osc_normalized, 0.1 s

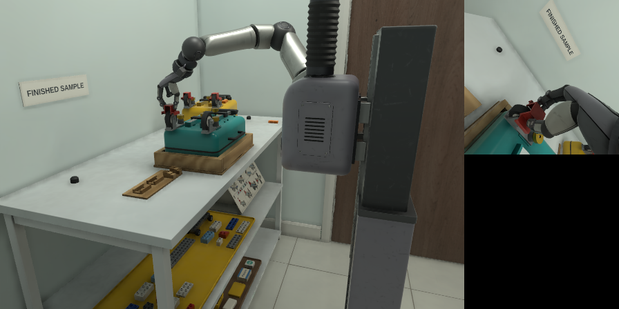R 532 -158 966, 1 -10 -99, 100 -2 1, 21, tips 14 22 104, 20 55 105, 5 55 105, -9 36 47. Base. Camera -31 799 1153, 33 -89 -31, -94 -34 -1

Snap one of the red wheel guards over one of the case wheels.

[0.000, 0.000, -0.004, 0.001, 0.000, 0.007, 0.85, 0.000, 0.000, 0.000, 0.000, 0.000, 0.000, 0.000, 0.000, 0.000, 0.000, 0.000, 0.000, 0.000, 0.000, 0.000]
